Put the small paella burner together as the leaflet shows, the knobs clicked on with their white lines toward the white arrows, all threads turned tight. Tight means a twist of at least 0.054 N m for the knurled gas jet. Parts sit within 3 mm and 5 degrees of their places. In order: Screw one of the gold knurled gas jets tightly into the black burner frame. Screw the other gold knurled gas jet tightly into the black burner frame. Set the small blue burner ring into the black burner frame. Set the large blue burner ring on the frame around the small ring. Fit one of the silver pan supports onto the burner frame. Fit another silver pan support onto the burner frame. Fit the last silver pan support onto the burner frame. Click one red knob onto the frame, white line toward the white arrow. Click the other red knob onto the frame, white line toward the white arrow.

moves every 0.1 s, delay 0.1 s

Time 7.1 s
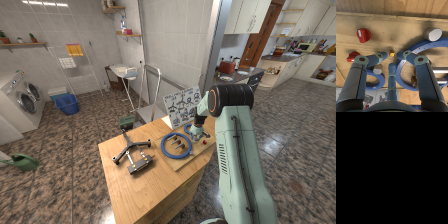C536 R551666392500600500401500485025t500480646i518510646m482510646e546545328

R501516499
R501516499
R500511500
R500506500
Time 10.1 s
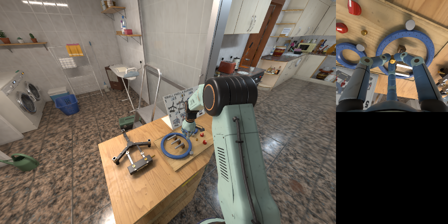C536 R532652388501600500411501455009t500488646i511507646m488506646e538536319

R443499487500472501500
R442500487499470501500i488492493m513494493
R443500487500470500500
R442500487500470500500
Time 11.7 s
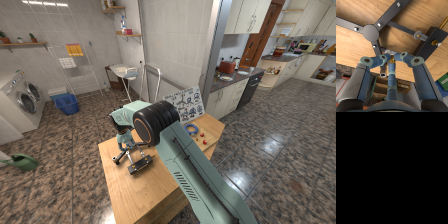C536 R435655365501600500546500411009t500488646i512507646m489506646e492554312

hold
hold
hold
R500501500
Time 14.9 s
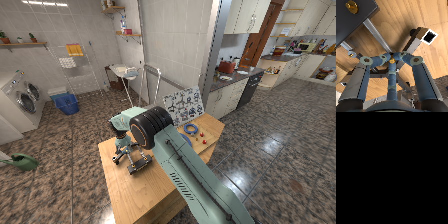C536 R432663365500600500417500555009t500488646i512505646m489507646e489559314

R500501502500554500500
R500501502501554500500
R500501502501554500500
R500501502500554500500i486498493m509491493
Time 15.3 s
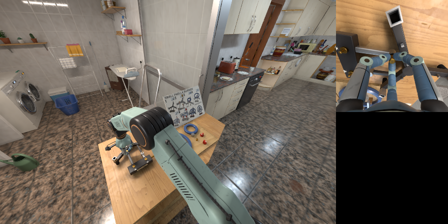C536 R432664365500600500483500599009t500488646i512505646m489506646e489560314

R501501502500554500500
R501501502500553499500
R501501501500553499500
R501501501501554499500
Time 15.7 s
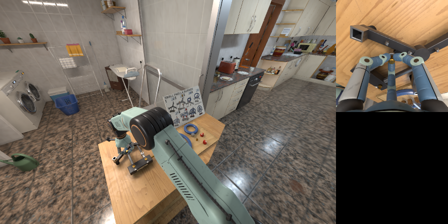C536 R432664365500600500560500580009t500488646i510505645m488505646e489560314

R501501501501554500500i488498495m511492494
R501501501500554500500
R501501500500554499500
R501501500500554499500t500511494i490496494m513492493
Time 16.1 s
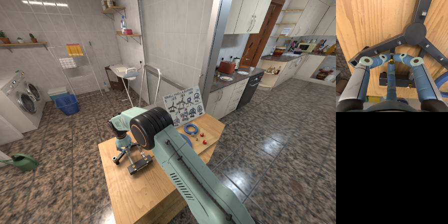C536 R432664365500600500599500511009t500488646i509507645m487505646e489560314

R501501500500550500500
R501501500500531500500
hold
hold
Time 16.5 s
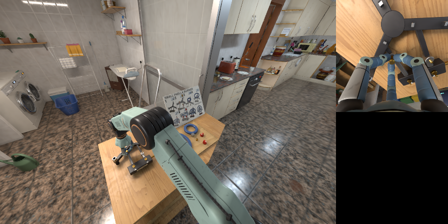C536 R432664365499600500589500455009t500488646i509507645m487506646e489560314

hold
R500500500500498499500t500505498i495497498m507496497
R500500500500493500500t500500501i499500500m501500500
R500501500500475500500t500498500i502501500m498501500
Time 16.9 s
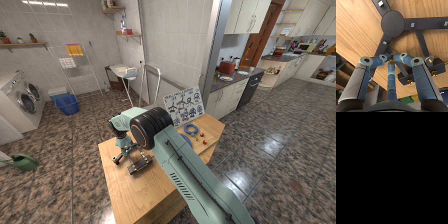C536 R432664365500600500591500459010t500487646i510507646m486506646e489560314

R500501500500458500500t500497500i503502500m497502500
R500501500500450500500
R500500500500449501500
R500499500500448501500
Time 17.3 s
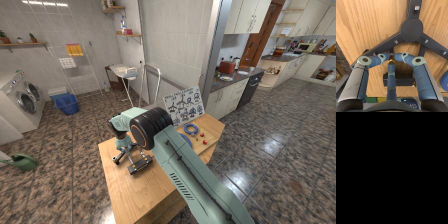C536 R432664365500600500598500518016t500485646i513509646m484507646e489560314

R500499500500448501500
R500500500500449500500t500500499
R500500500500449500500t500499500
R500500500499448500500
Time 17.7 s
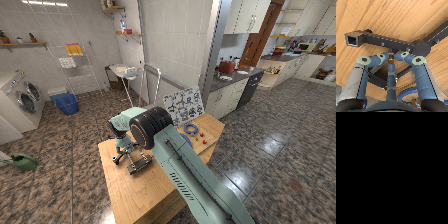C536 R432664365500600500549500587017t500484646i513509646m484508647e489560314

R500500500499449500500t500499500
R500501500500449501500i501500500
R500500500500449501500t500499500i502500500m500501500
R500500500500448500500t500499500i502500501
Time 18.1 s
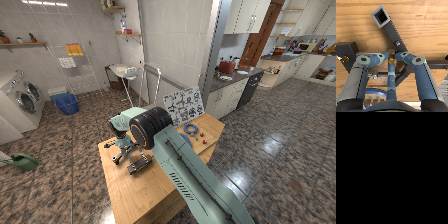C536 R432664365500600500484500599018t500483646i513509646m484508647e489560314

R500500500500448500500t500499500i502500501
R500500500500449500500m500501500
R500500500499448500500
R500500499499449500500
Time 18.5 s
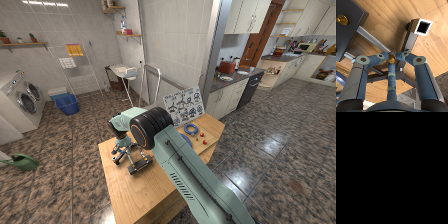C536 R432664365500600500419500559020t500482646i516509647m484509647e489560314

R500500500500449501500
R500500500500449501500
R500500500500449500500
R500500500500449500500
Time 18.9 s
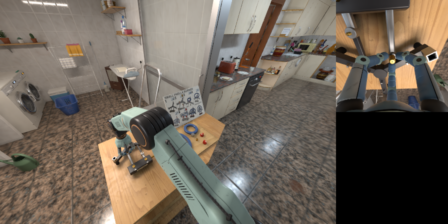C536 R432664365500600500403500476020t500482646i516509647m484509647e489560314

R500500500500449500500
R500500500500448500500
R500500499500448500500
R500500499500449501500
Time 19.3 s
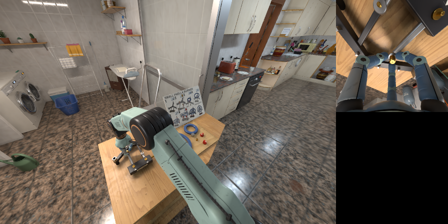C536 R432664365500600500439500421020t500482646i516509647m484509647e489560314

R500500500500452501500
R500500500500470500500
hold
hold
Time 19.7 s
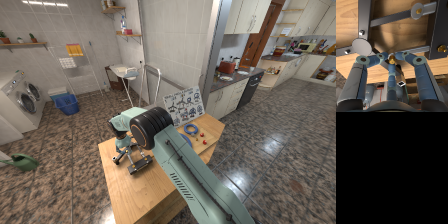C536 R432664365500600500491500400020t500482646i516509647m484509647e489559314

hold
R500500500500502500500t500504500i496498500m504498500
R500500500500504500500
R500500500500509500500t500504500i496497500m504498500
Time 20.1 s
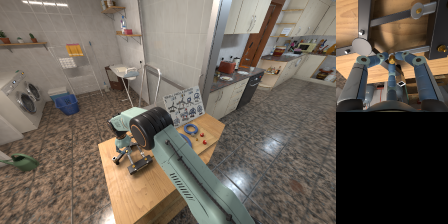C536 R432664365500600500489500401017t500484646i514508647m485509647e489559313

R500500500500516500500t500504500i495497500m505497500
R500500500500532500500t500504500i499500500
R500501500500547500500t500501499i497499498m503498498
R500501500500553499500t500506497i491495495m508495495
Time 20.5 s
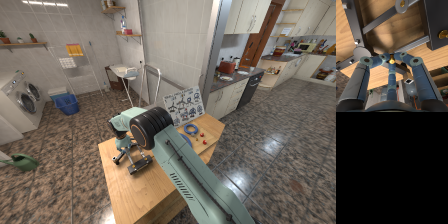C536 R432664365500600500445500416011t500487647i513507647m488507647e489559313

R500501500500554499500t500510494i485492491m513492491
R500500500500554500500t500511494i484491490m514491491
R501500500500555500500i484492491
R500500500500555500500
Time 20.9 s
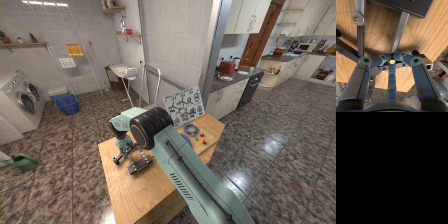C536 R432664365500600500404500473009t500488646i511506646m489506646e489560313

R500499500500554499500
R500499500500554499500
R500500500500554500500
R500500500500555500500
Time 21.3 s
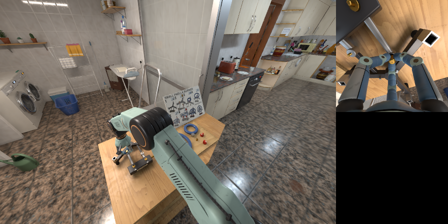C536 R432664365500600500414500552009t500488646i511506646m489506646e489560314

R500499500500555500500
R500499500500555499500
R500500500500555499500
R500500500501555500500
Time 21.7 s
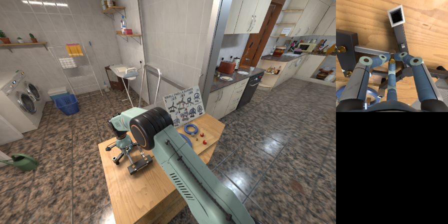C536 R432664365500600499491501600009t500487646i511506646m489506646e489560314

R500499500501554500500
R500499500500554500500
R500500500500555499500
R500500500500555499500
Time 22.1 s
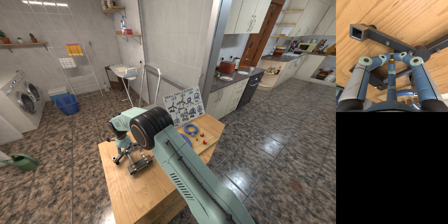C536 R432664365500600500567500574009t500487646i511506646m489506646e489560314

R500500500500554500500
R500500501501554500500
R500499501500555499500i485492491m514494492
R500499500500555499500
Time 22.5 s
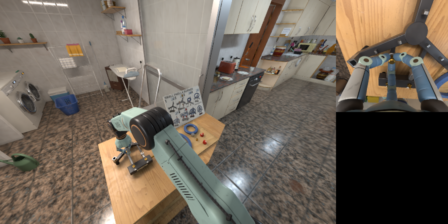C536 R432664365500600500599500513009t500487646i511506646m489506646e489560314

R500500500500551500500
R500500501501531500500
R500500501500511500500
hold
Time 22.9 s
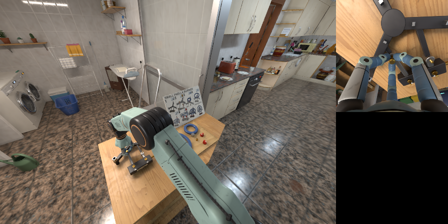C536 R432664365500600500589500455009t500488646i511506646m489507646e489560314

hold
R500499500500497500500t500508496i489494494m511494494
R500499500500492500500t500503499i496498498m504498498
R500500500500475500500t500499500i501500500m499501500
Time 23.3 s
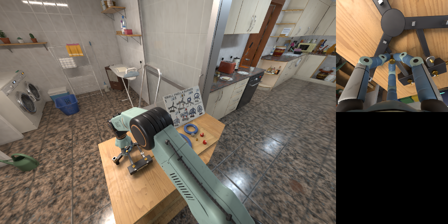C536 R432664365500600500591500459010t500487646i511506647m489507646e489560314

R500500500500458500500t500497500i503501500m497502500
R500500500500450500500t500496500i503501500m497502500
R500500500500448501500
R500500500500448501500i503501500
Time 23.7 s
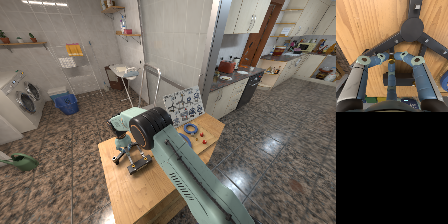C536 R432664365500600500596500527017t500483646i514508647m485509646e489560314

R501500500500448500500t500499500i502501500
R500500500500449500500t500499500i502501500
R500500500499449500500i501501500m499500500
R500500500499449500500
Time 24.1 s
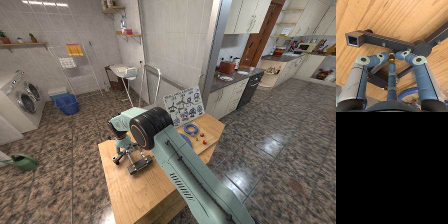C536 R432664365500600500550500587020t500482646i516509647m485509647e489560314

R500500500500448501500
R500500500500448501500
R500500500500449500500
R500500500500448500500t500499501
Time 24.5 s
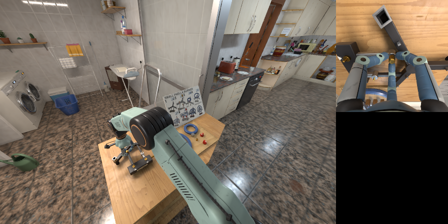C536 R432664365500600500474500597020t500482646i516509647m484509647e489560314

R500500500500448500500
R500500500499448500500
R500500500499449500500
R500500500500449501500
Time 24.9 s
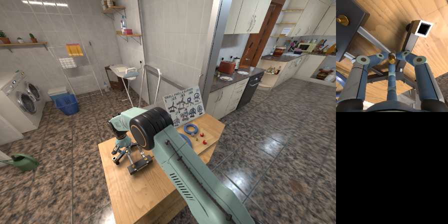C536 R432664365500600500419500559021t500481647i516509647m484509647e489560314

R500500500500449501500
R500500500500448500500
R500500500500449500500
R500500500500449500500
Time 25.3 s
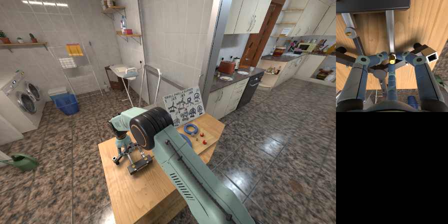C536 R432664365500600500401500485021t500481647i516509647m484509647e489560314

R500500500500448500500
R500500500500448500500
R500500500500448500500
R500500500500449501500
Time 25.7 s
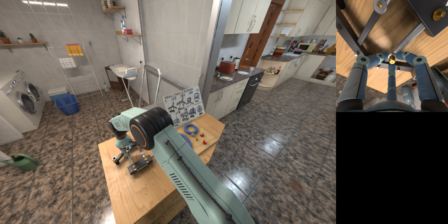C536 R432664365500600500448500415021t500481647i516509647m484509647e489560314

R500500499499452501500
R500500500500470500500
R500500500500490500500
R500500500500498500500
